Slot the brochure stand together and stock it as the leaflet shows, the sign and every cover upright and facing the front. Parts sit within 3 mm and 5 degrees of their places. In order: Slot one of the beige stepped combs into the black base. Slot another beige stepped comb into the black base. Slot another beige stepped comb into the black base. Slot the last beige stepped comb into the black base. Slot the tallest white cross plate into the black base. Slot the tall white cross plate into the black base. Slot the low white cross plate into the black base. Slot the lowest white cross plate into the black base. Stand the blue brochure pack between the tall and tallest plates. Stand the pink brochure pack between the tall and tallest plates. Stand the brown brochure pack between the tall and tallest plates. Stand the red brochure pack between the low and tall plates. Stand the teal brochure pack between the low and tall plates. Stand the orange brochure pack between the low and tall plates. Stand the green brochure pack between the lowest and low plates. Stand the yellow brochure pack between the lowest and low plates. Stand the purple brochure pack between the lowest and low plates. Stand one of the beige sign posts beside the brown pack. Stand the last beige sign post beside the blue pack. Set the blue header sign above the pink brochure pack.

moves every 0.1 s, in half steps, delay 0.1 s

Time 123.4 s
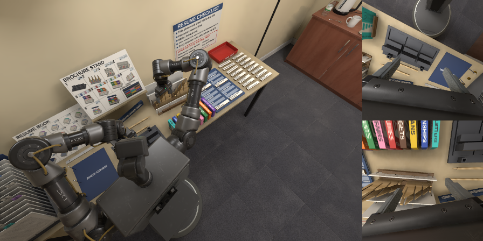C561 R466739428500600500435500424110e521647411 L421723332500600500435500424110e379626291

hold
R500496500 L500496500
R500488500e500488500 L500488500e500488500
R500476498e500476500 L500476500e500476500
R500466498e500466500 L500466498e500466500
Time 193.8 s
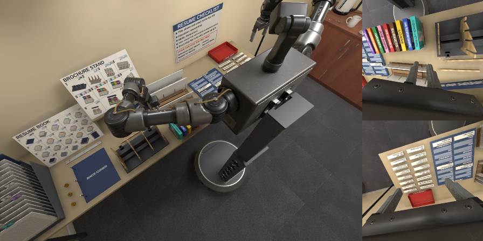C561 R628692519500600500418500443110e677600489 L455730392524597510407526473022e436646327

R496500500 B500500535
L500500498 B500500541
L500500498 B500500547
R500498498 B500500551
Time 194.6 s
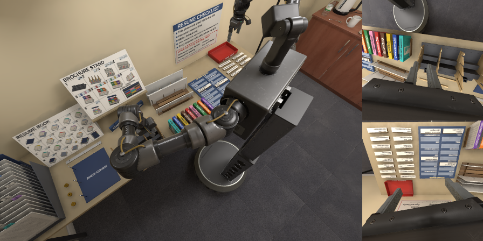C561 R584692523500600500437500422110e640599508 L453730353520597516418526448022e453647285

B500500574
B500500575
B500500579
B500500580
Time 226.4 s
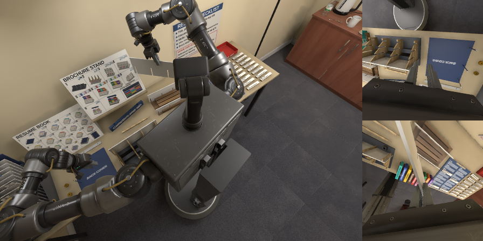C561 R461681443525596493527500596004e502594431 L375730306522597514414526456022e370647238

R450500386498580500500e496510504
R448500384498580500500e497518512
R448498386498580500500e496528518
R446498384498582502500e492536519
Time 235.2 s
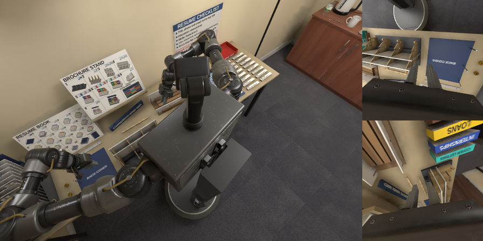C561 R462744419473591468556488418022e534654459 L376730306522597514414526456022e370647238

hold
hold
L500500498 B500500503
B500500512
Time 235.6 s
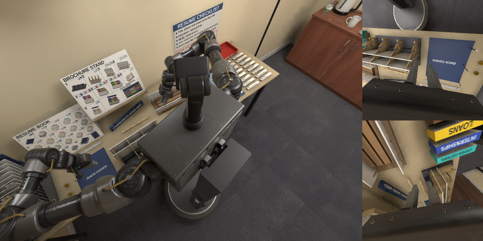C561 R462745419473591469556488418022e534655459 L376730306522597514414526456022e370646238

B500500521
L500500498 B500500520
hold
hold
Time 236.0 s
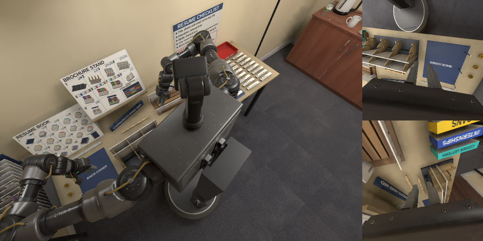C561 R457745416474591467560489421022e527655459 L376730299521597515416526452022e374646231

hold
R502502506500496500500 B500500500
R503502508500488500500
R503506516502472500500
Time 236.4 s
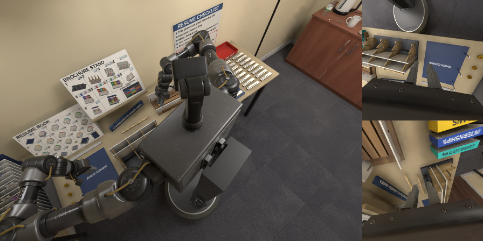C561 R457745416475591467561489422022e526655459 L376729299521597515416526452022e374646231

R504510530504454500500
R508514544504436500500
R511518555504422500500
R511520559506416501500e428472476
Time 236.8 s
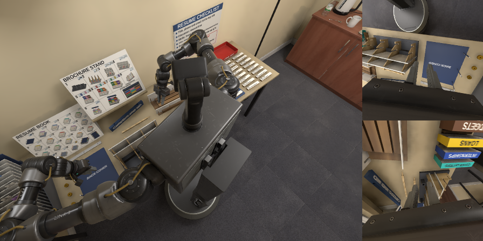C561 R458747422486592462583490445022e521653458 L376730298521597515416526452022e374646231

R511518559506416501500e419474471
R511516561506416503500e425490470
R511518561504414504500e433510465
R511522563504414504500e439526465
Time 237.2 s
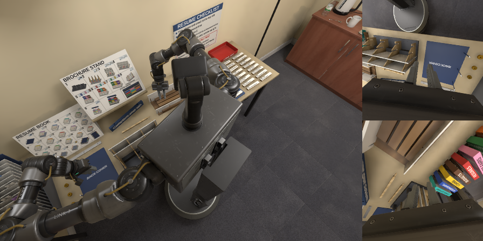C561 R460751436509593464600493505022e505649453 L376730299521597515416526452022e374646231

R511522565504414504500e443526465
R509520563504416504500e447522466
R509520565502412506500e457520469
R507520566500412506500e468520473
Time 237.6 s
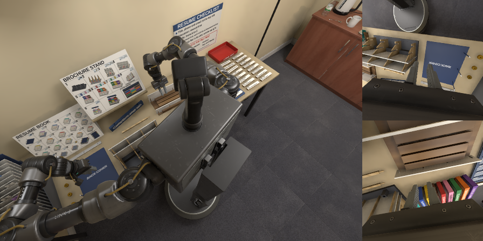C561 R462756449525594477577495563022e493654445 L376729299521597515416526452022e374646231

R505520566500414506500e478526480
R505522566500414504500e489532485
R505522566500414504500e500526494
R505522564498416504500e510524501
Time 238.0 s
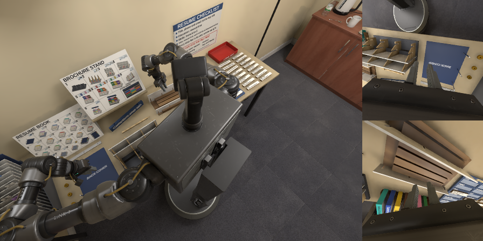C561 R463760464530595495523498597022e487659440 L376730299521597515416526452022e374647231

R503518562498420504500e517524507
R502516554498428504500e517522511
R502512544498442502500e517516509
R502510526498464500500e510510503
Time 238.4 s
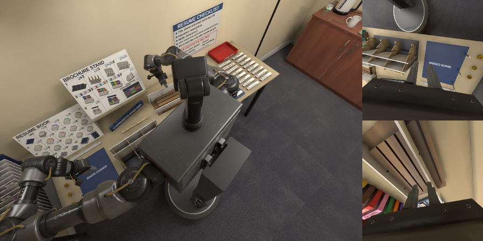C561 R464764477525596510464500593022e490664441 L376729299521597515416526452022e374646231

R499506512500482500500e506506501
R499500506
hold
hold
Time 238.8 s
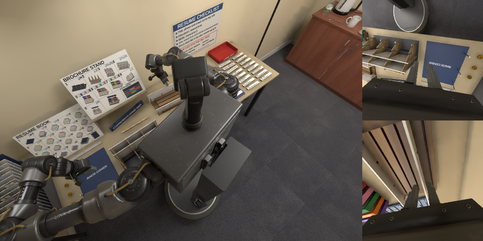C561 R464765481523596514448500585022e491666442 L376730299521597515416526452022e374647231

hold
hold
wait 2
R500514498498498502500
R500528496
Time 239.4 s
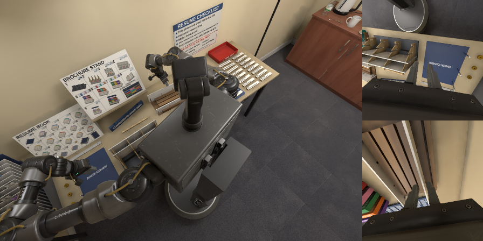C561 R464765481523596514448500585022e491666442 L376730299521597515416526452022e374647231

R500544498
R500552500
R500546498
R500528500
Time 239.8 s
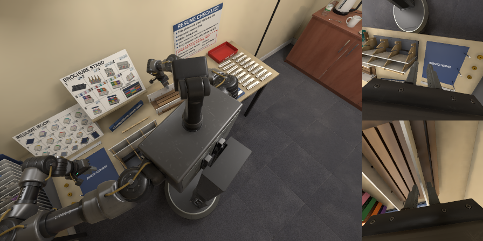C561 R464775480522597513448501585022e489674437 L376730299521597515416526452022e374647231

R500514500
hold
R500500500
R500500500500500500477
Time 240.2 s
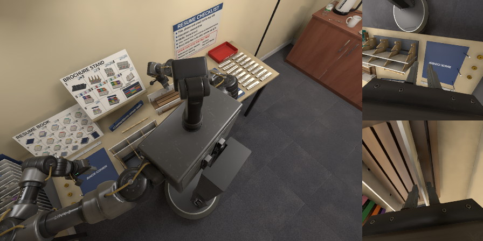C561 R464777480522597513448500585022e487679433 L376730299521597515416526452022e374647231

hold
hold
hold
hold
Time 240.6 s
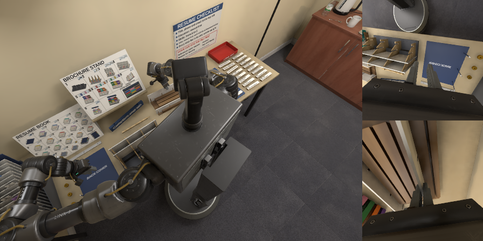C561 R464777480522597513448500585004e487679433 L376730299521597515416526452022e374647231

hold
R513498507
R523496514
R525490516
R521478512
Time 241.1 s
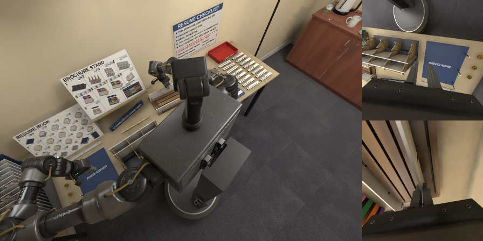C561 R467777482522597513448500585004e489678436 L376730299521597515416526452022e374647231

R515450507
R506418501
R500394498
R500380498
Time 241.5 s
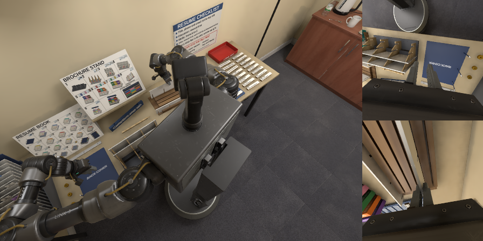C561 R469765484522597514447500585004e496666445 L376730299521597515416526452022e374647231

R500374500
R502374500
R500372500e519406510
R500372500e514400501
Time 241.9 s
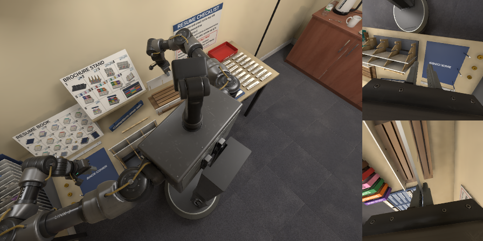C561 R469738484521597513447500585004e503647452 L376730299521597515416526452022e374647231

R500376498e509400491
R502374496500502500500e509398485
R501378484500510500500e502402478
R499386468500518500500e500408472
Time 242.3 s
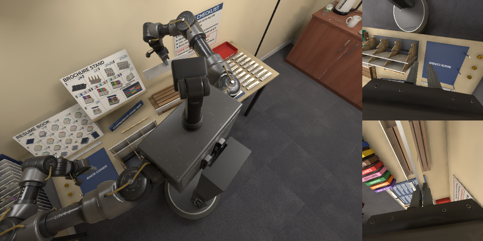C561 R469711483521597513449500586004e506625451 L376730299521597515416526452022e374647231

R499414438500536498500e500422470
R498444408500554500500e498436472
R495478388500564500500e500454478
R494502374498572500500e501474488
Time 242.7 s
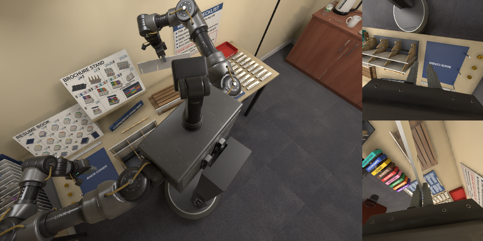C561 R469695468524597507478499597004e507608445 L376730299521597515416526452022e374646231

R491514370498576500500e502494498
R489518372498576500500e505512508
R485518373498574500500e503524514
R479516373498576500500e501530516
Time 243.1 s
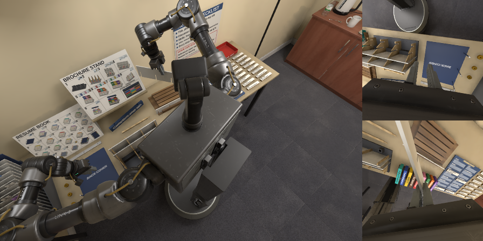C561 R467698440524597493533499594004e508605444 L376730299521597515416526452022e374647231

R473518374498576500500e493538515
R468518376496574500500e485538509
R462518379496576500500
R458516381498576500500
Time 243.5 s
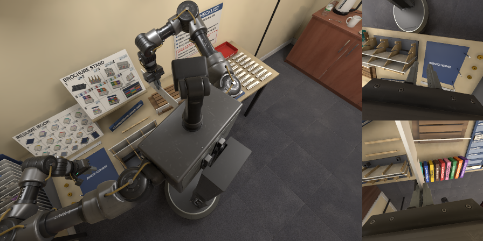C561 R461702414515597481579500562004e506612447 L376729299521597515416526452022e374646231

R452516382498576500500
R448516384498574500500
R442518384498576500500e435530467
R438516387498576502500e428524456
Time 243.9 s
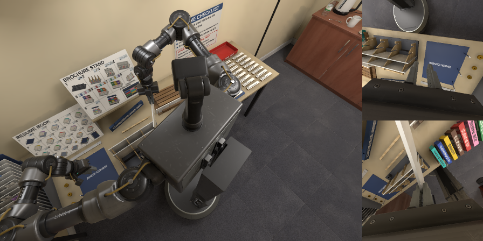C561 R451705389503597476600500510004e497621445 L376730299521597515416526452022e374646231

R434516387498576502500e419526442
R433516389498574500500e414526431
R431522393498574500500e413524417
R434528401498570500500e418528410
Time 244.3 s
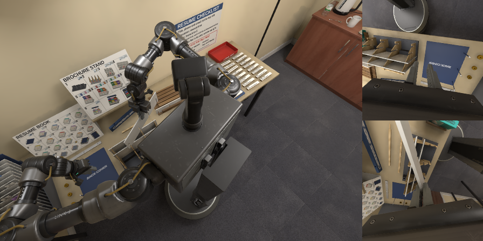C561 R437709366489597478589500455004e480626432 L376730299521597515416526452022e374646231

R445544414498560502500e429540414
R459562435498546502500e446552430
R475582462498528502500e464576455
R489592483498512500500
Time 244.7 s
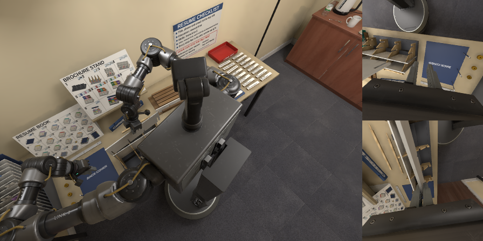C561 R426721349481597484564500423004e465634415 L376730298521597515416526452022e374646231

R498598494
R500598498500502500500
R500584498
R500566498
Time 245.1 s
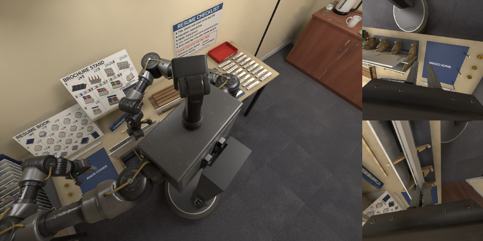C561 R425741348481597485562500421004e462651411 L376730299521597515416526452022e374646231

R502542498
R502522500
hold
hold
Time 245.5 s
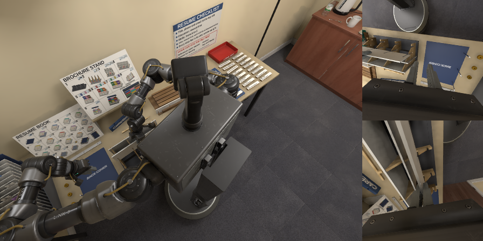C561 R425750348481597485562500421004e463659410 L376730299521597515416526452022e374646231

hold
hold
hold
hold
hold
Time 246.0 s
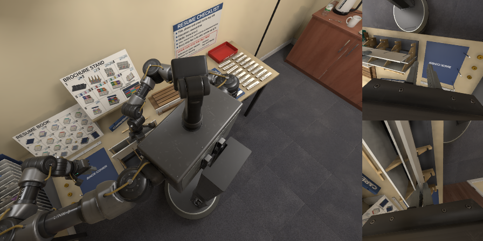C561 R425750348481597485562500421004e463659410 L376730299521597515416526452022e374646231

R502504500
R500510500500502502500
R500520500
R502528500
R502540500e502524496
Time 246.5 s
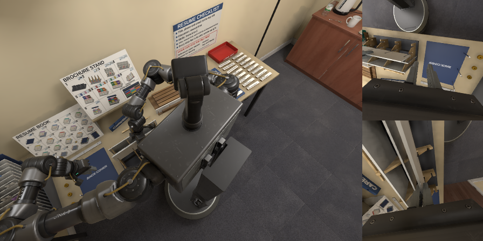C561 R425752348480597485561501421004e463661410 L376730299521597515416526452022e374646231

R502548500e501530492
R500542500e503530494
R500530500e504522496
R502522500e504516498
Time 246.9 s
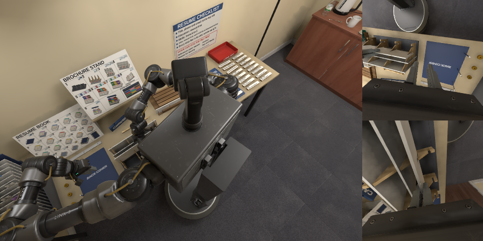C561 R425762348480597485561501421004e464668408 L376730299521597515416526452022e374647231

R502514500e502510498
R500506500e500502498
hold
hold
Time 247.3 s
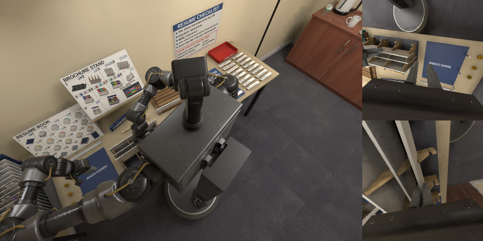C561 R425765348480597485561501421004e464670408 L376730299521597515416526452022e374647231

hold
R502506500
R502516500
R500534500
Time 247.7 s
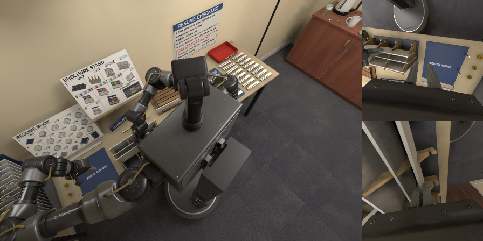C561 R425766348480597485561501421004e464671408 L376730299521597515416526452022e374647231

R500546502
R500540502
R500524500
R502510500
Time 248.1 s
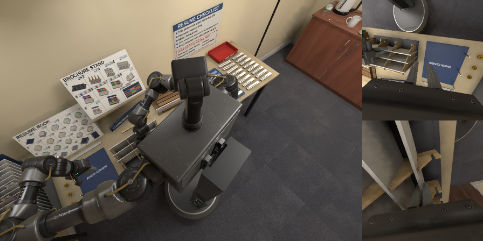C561 R425775348480597485561500421004e465677406 L376730299521597515416526452022e374647231

hold
hold
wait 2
R500500500500500498515
hold
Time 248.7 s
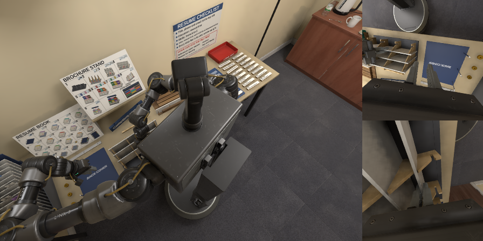C561 R425775348479597485561501421004e466678406 L376730299521597515416526452022e374647231

hold
hold
hold
R500490502
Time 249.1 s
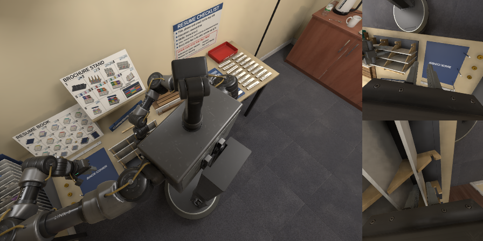C561 R425776348480597485561500421019e466678406 L376730299521597515416526452022e374647231

R500476502
R500446500e491460511
R502416498e487438517
R502400502e490428521
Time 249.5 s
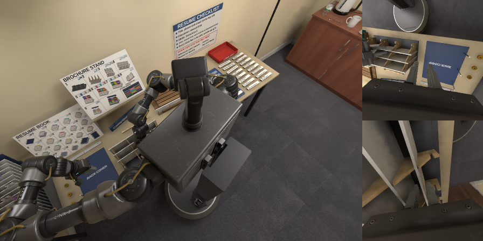C561 R425769348480597485561500421019e465673407 L376730299521597515416526452022e374646231

R504398506500500500503e494430521
R512424519e504444530
R521454538500502500500e518464543
R536478567e535476563
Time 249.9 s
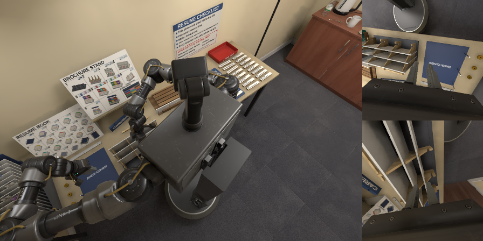C561 R426750350480597485561500421019e464659412 L376730299521597515416526452022e374646231

R548494590500502500500
R555500602500504500500
R559502607
R561502607500502498500
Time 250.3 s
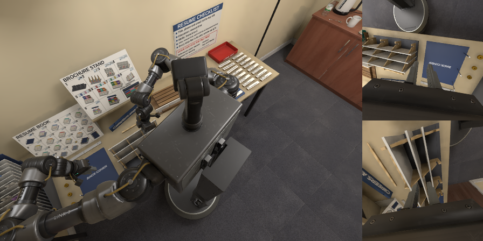C561 R435747368479597486559501419022e475656429 L376730299521597515416526452022e374646231

R559500605500502498500e593488581
R557500606500504500500e598482574
R559500607500504500500
R559500605
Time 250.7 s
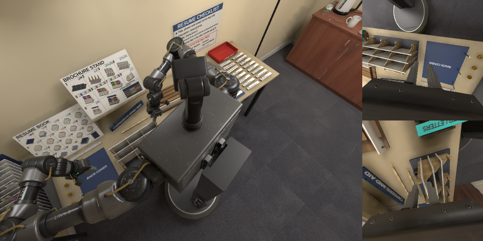C561 R448747391479597486557501418022e495654447 L376730299521597515416526452022e374646231

R559502609500504500500
R559508607e608490539
R559520607500504500500
R557538604
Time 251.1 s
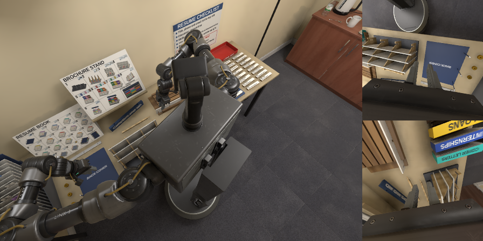C561 R461748415478597486555500417022e519652458 L376730299521597515416526452022e374646231

R554558598500502500500
R552572596500504500500
R548578590e544530500
R542574577
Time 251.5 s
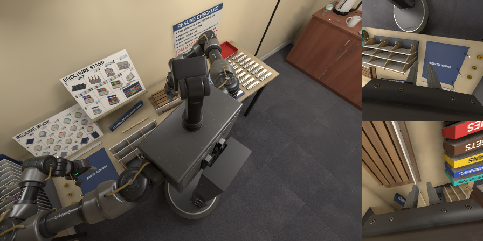C561 R473759437478597486553500415022e537657461 L376729299521597515416526452022e374646231

R531562558502502500500
R521542536
R507520515
R502506504
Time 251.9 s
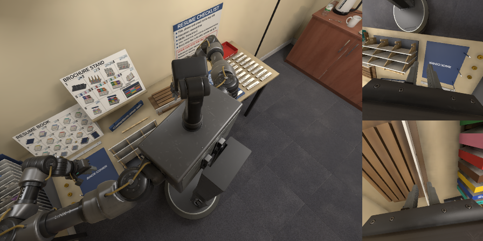C561 R480773450478597487553500415022e541663460 L376729299521597515416526452022e374647231

R500502500
hold
hold
hold
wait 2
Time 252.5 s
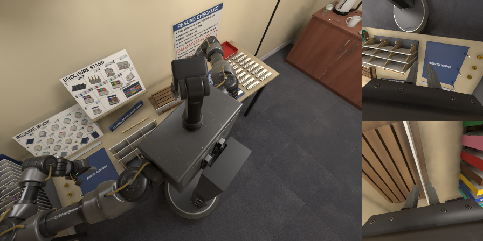C561 R480774450478597487552501415022e541664460 L376730299521597515416526452022e374647231

hold
hold
hold
R498500500
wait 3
R500512500
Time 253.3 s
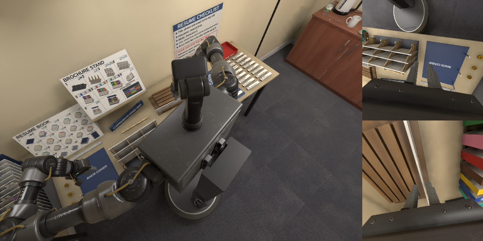C561 R480774450478597487552501415022e541664460 L376730299521597515416526452022e374647231

R498528500500500502500
R496544502
R498552500
R500544500
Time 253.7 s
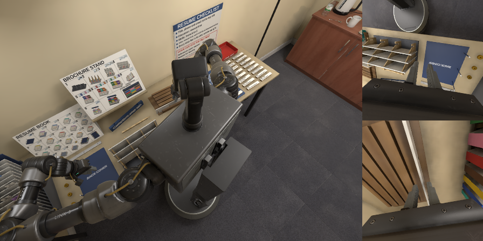C561 R479781451477597487552501415022e539668459 L376730299521597515416526452022e374647231

R500528500
R500512500
hold
hold
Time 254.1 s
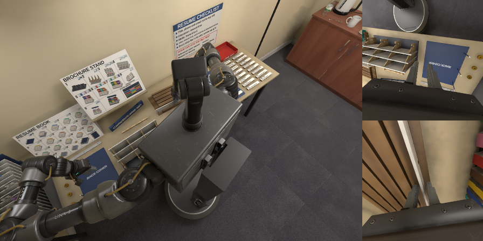C561 R479786451477597487552501415022e537673457 L376730299521597515416526452022e374647231

R500500500500502500477
hold
hold
hold
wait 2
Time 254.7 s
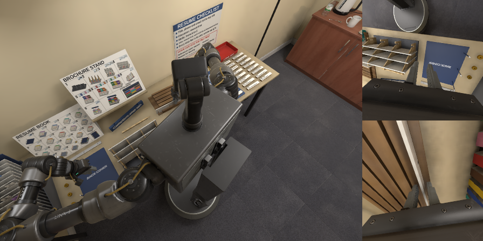C561 R479786451477597487552501414022e538673457 L376730299521597515416526452022e374647231

hold
hold
hold
hold
R500490502
